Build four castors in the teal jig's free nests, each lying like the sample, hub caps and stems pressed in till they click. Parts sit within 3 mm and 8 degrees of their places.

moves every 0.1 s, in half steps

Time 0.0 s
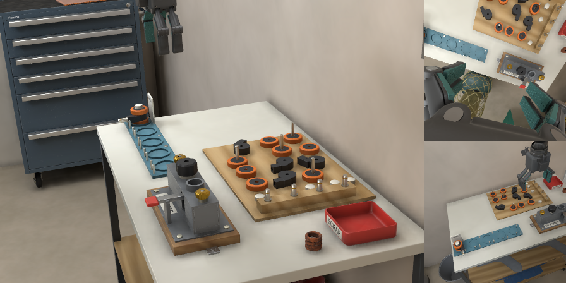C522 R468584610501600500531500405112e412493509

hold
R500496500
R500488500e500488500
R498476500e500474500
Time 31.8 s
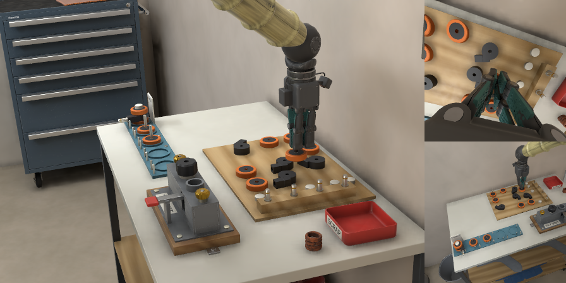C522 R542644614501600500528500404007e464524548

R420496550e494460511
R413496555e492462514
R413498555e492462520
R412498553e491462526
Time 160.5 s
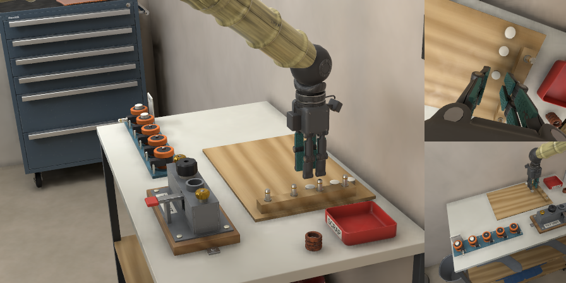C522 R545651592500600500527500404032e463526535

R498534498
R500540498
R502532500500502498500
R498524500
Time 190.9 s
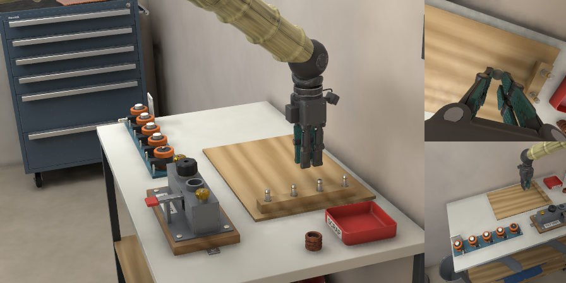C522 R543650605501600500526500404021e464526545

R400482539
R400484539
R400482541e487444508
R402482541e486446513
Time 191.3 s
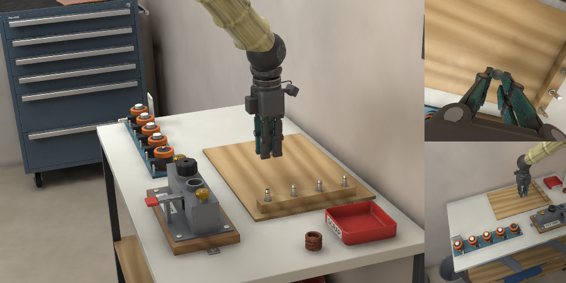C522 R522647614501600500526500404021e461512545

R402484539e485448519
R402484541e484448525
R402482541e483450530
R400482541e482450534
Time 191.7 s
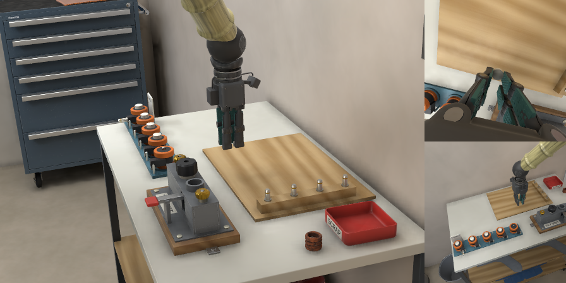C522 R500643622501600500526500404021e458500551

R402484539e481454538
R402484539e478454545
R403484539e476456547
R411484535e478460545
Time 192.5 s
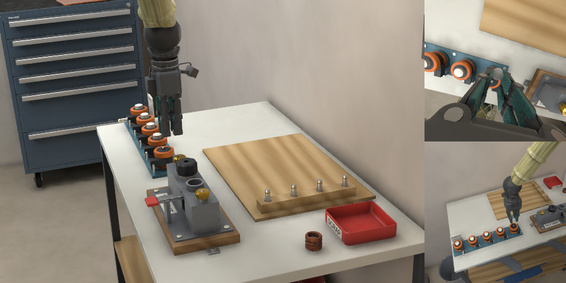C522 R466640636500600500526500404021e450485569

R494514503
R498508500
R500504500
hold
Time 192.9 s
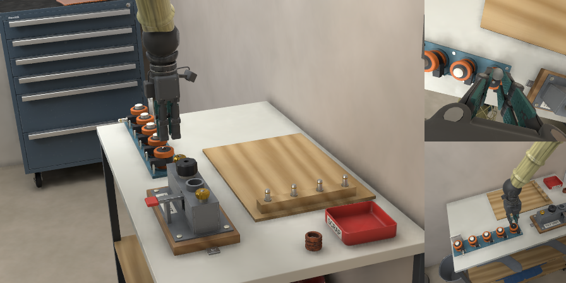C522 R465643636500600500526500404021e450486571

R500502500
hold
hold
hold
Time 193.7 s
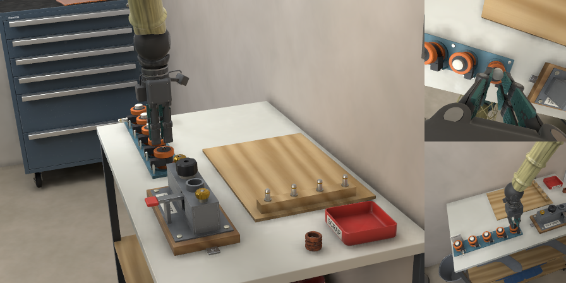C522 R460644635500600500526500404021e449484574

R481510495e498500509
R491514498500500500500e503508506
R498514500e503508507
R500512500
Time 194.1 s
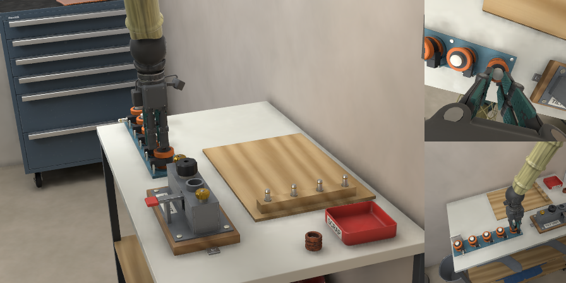C522 R458647634500600500527500404021e449485576

R500512500
R500512500
R500508500
hold
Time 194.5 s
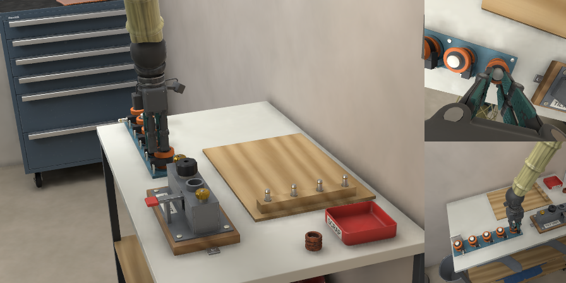C522 R458649634500600500527500404021e449486578

R498502500
hold
R498502500500500500512
hold
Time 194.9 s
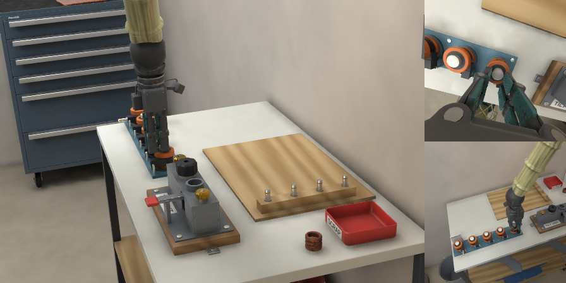C522 R458649634500600500527500404032e449486578

hold
hold
R502498502
R513498504
R522498506
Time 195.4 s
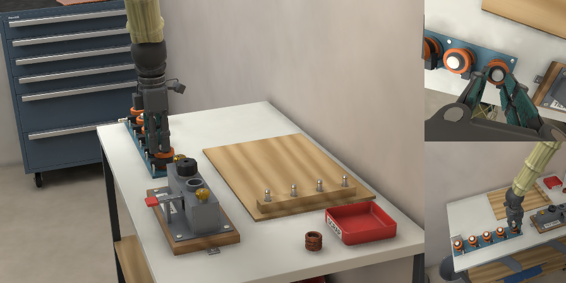C522 R459649634500600500527500404033e449487577

R517498505
R511500502
hold
R500498502
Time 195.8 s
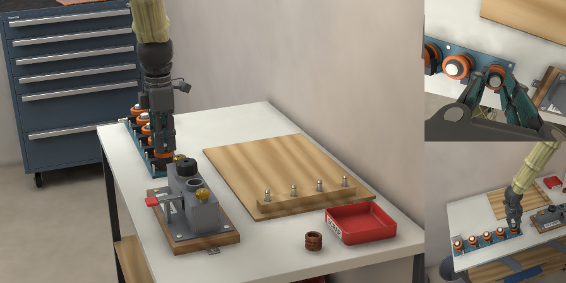C522 R462649635500600500527500404033e450488576

R498498502500500500467
R500500500
hold
hold
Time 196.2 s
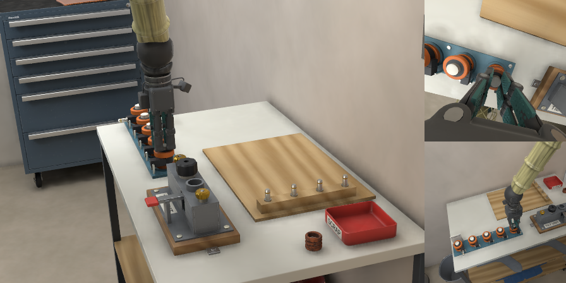C522 R462649635500600500527500404019e450488576

hold
R498506500
R498514500
R498520500e507516505
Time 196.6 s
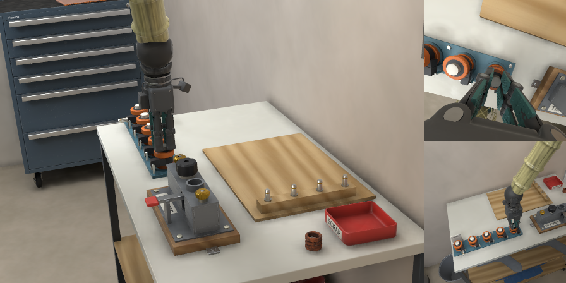C522 R462649635501600500527500404018e450488577

R498526500
R500528500
hold
R500528498
hold
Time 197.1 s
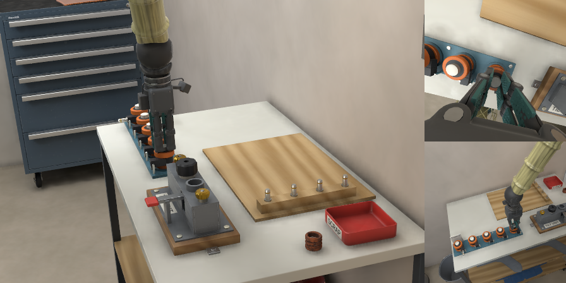C522 R462649635501600501527500404019e450489576

hold
R500512500
R500500500
R498496500
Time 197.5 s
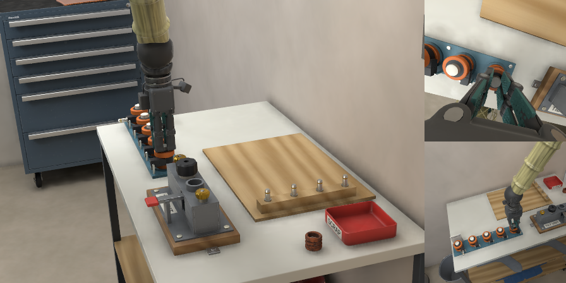C522 R462649635500600500527500404018e450488576

R498494500
R498492500
hold
hold
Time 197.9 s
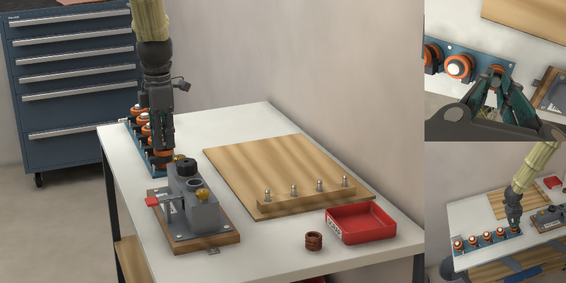C522 R462648635500600500527500404018e450488576

hold
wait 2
R500502500
R500506500
hold
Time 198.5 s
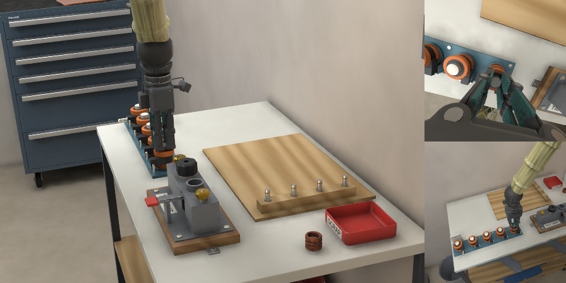C522 R462649635500600500527500404018e450488576

hold
hold
R498500500500500500513
R500500500
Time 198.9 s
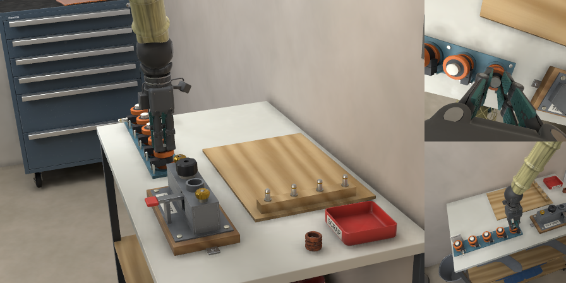C522 R462649635500600500527500404028e450488576

hold
hold
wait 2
R500482500
R502464498500498500497e495482474
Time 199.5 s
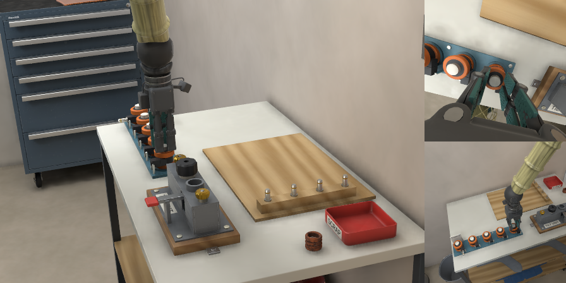C522 R462648635500600500527500404032e450487575

R513462492498492500500e502488457
R525474483496486503500e509502451
R540488474493480503500e517518448
R553498468491472506500e521528447
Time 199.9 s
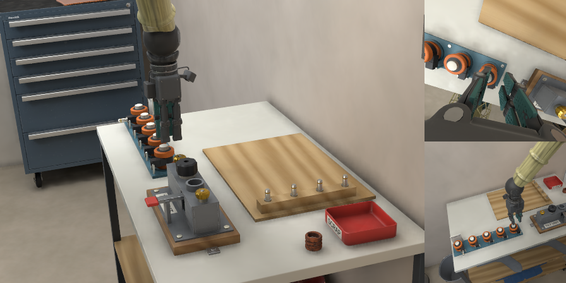C522 R467642631499600497536498407029e451487565

R568500459491462506500e524540445
R578500449489456506500e522540445
R583502442487454507500e519540452
R582502440487452507500e515536461
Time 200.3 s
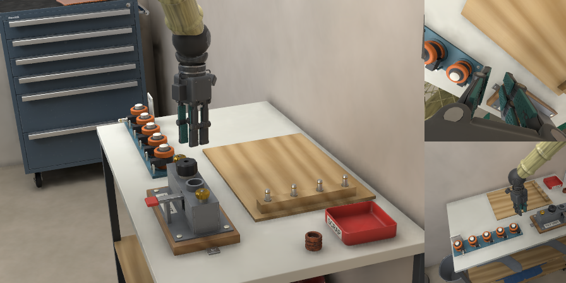C522 R483642621496599488564494423029e456496553

R577502435487452507500e512530465
R573500433487452507500e509524472
R566500431485448505500e506520478
R564500429485444505500e505516481
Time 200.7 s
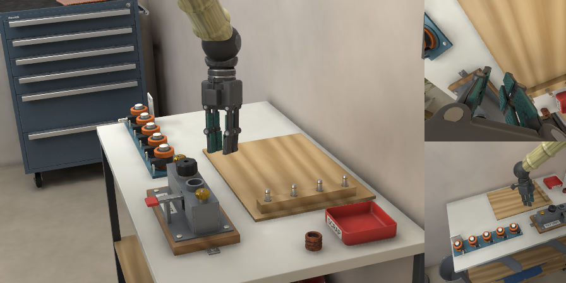C522 R498642608496598479585492448029e458502546

R560500428483442507500e503510481
R555500426483442507500e503510481
R549502426483442507500e500506480
R545500424485444507500e500504478
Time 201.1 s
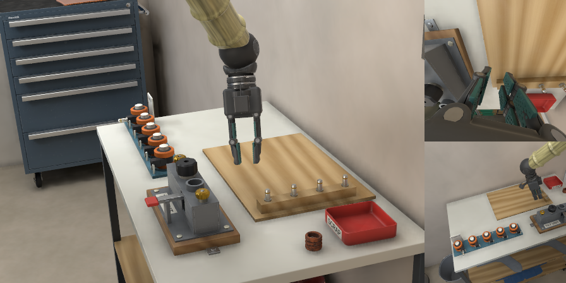C522 R512642589503594465600495495029e459505541

R537498436487452507500e498498480
R529502448489462504500e497498486
R518512468492476501500e501506494
R509520482496486501500
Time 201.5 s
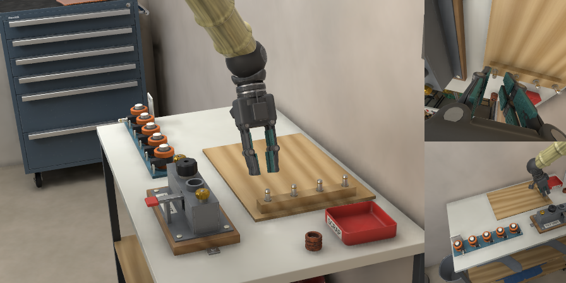C522 R518643577510591460597500524029e459505537

R503516493
R500508498
hold
R498500502
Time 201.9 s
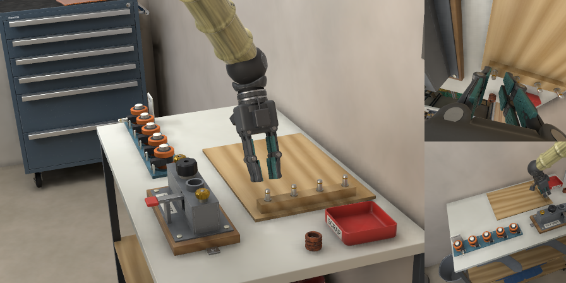C522 R519646576511591460596500527029e459507537

hold
hold
hold
R498516500
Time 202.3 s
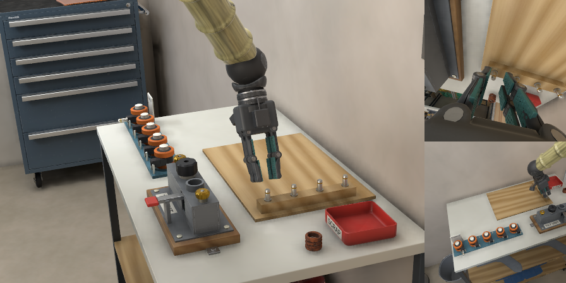C522 R519646576511591460596500527029e459507537

R496532501
R496538501
R498534500
R500524498
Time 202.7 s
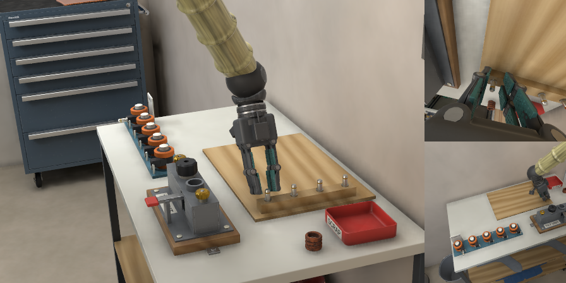C522 R518654576511591460596500527029e461511540

R498516498e504514499
Re502508498
hold
R500498502500498500472
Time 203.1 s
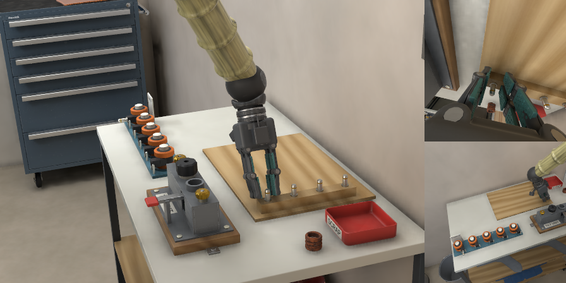C522 R518656576511591460596500527029e461513540

hold
hold
hold
hold
hold
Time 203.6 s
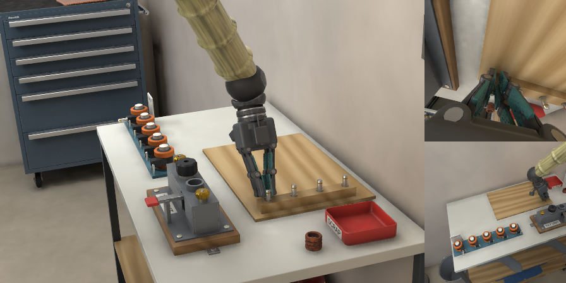C522 R518656576512591460596500527010e461513540

R500478500
R498458500
R493452505500502498500e492470487
R488462512501504496500e492474489
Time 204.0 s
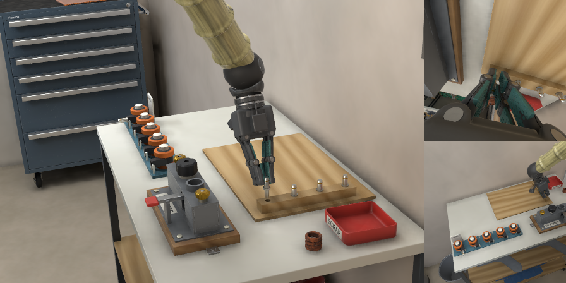C522 R517648577513591460596498526010e460508538

R479478526507508493500
R467490541510510490500
R452490558515514485500
R438490571519518480500e490468520
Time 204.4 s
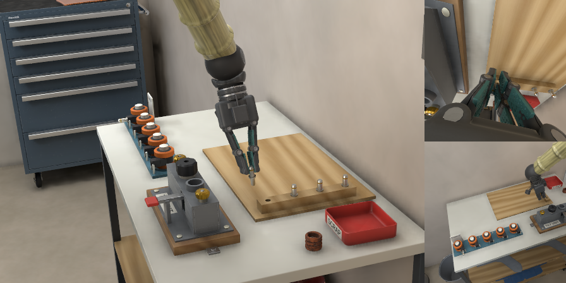C522 R509645587518593467598487517010e458502540

R431488578520520478500e489466529
R430490580520522478500e491468536
R430490580522522477500e491472540
R428492581522522476500e492478544
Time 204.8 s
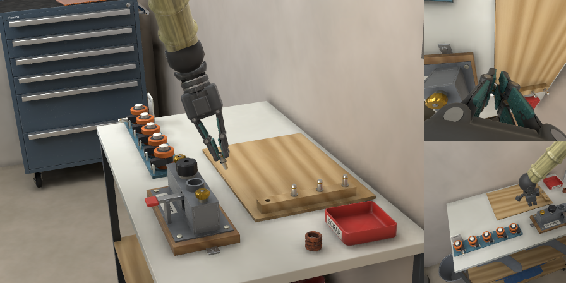C522 R494643605531593478595468498010e456495548

R428490581522522476500e493486548
R429488578522522477500e495494548
R432488580522522477500e499502547
R432490580522522477500e501512551
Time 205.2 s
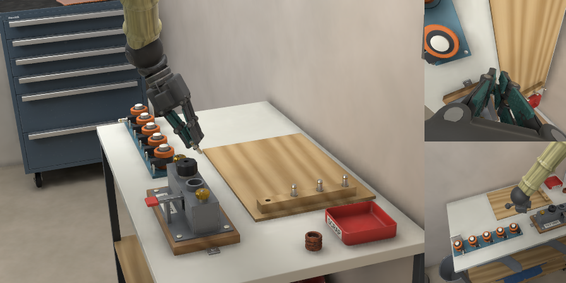C522 R479641622544589486585454477010e455493558

R430492580524522477500e505520548
R428492581530522478500e508528541
R430490580537522481500e510538531
R430490580543522482500e513546524
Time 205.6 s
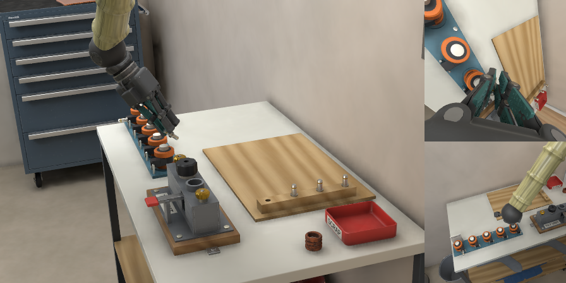C522 R463639640557582499571450451010e456498568

R431490578545522481500e514554530
R431490578545522481500e514560540
R430490580545522481500e510566553
R430492580543522482500e505572568
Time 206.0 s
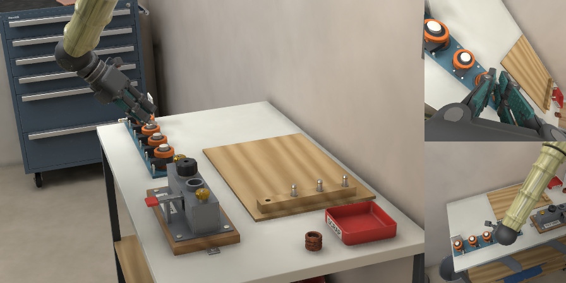C522 R448636658569571515555462425010e459511577

R429492578543522482500e498576578
R431490578545522481500
R435494575543522482500
R438498571541520482500
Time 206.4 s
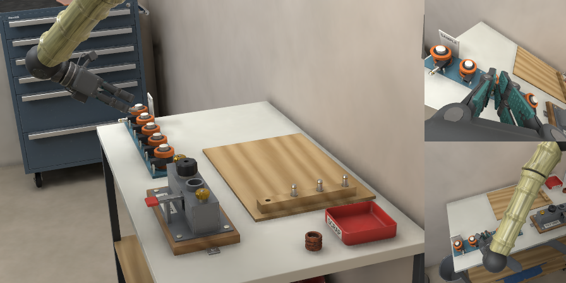C522 R433634675580555523537484409010e457527595

R444518561537520483500e460564609
R453538552534518485500e455556606
R466556537521510490500e462564578
R483562519e479558541
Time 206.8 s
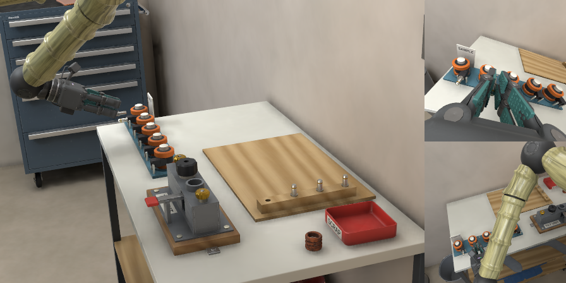C522 R424644685587542524527500404010e449541615

R493548505
R498524498
R498510498
R498504500
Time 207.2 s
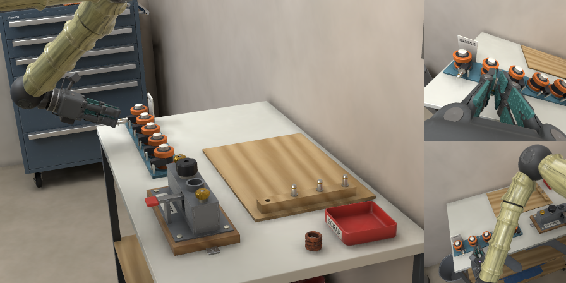C522 R424648685587542524527500404010e448547618

hold
R502502500
hold
hold
hold
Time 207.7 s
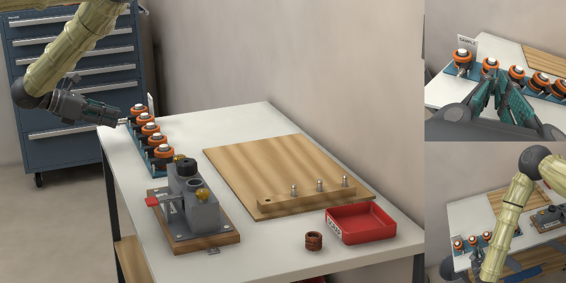C522 R424649685587542524527500404010e448547618

R500514500
R502528500
R507528503
R513520506
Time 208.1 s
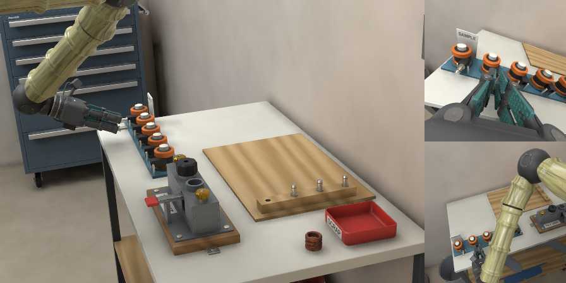C522 R425653685587542524527500404010e447550618

R517510505
R519504505
R520500506
R519500505
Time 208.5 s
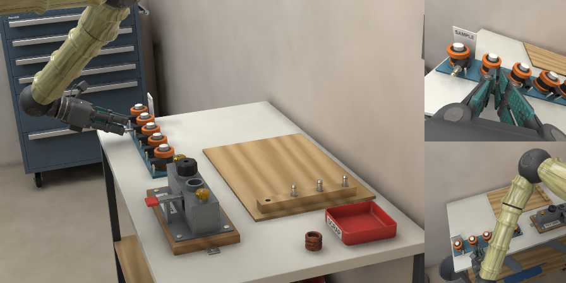C522 R428655686587542524527500404010e448550618

hold
R502498502
R500498500
hold
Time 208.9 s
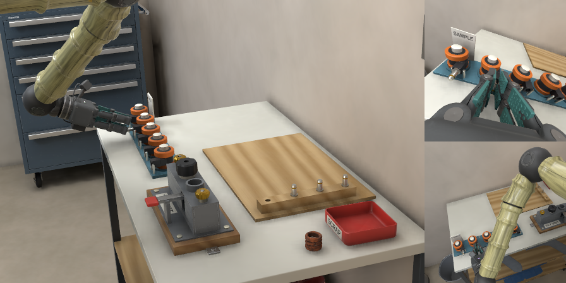C522 R430655687587542524527500404010e448549617

R500500500
R502500502
R511500504
R517500505
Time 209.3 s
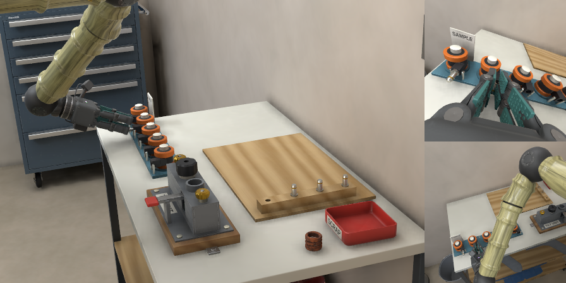C522 R432655688587542524527500404010e448549617

R519502505e506504489
R519504505e506506489
R522506508e503498495
R526508509e502500498
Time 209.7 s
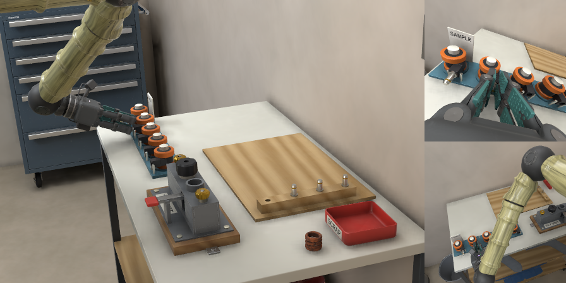C522 R434655688587544525528499404010e449549615

hold
hold
hold
R509500504
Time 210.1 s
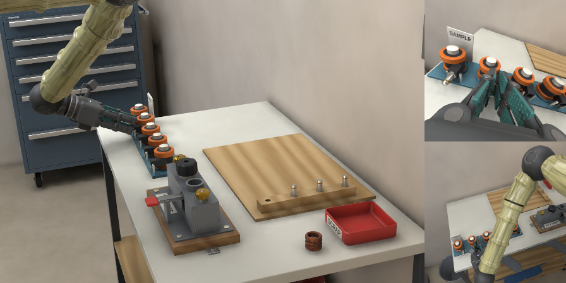C522 R434655688586544525528499404010e449548615

R498496500
R491498498
R485498497502500498500
hold
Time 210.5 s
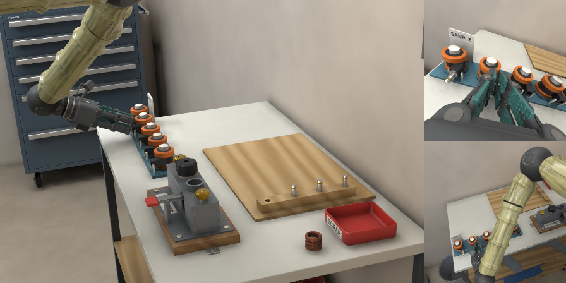C522 R432655687587542525527500404010e449549616

R494498499
hold
hold
R500500500
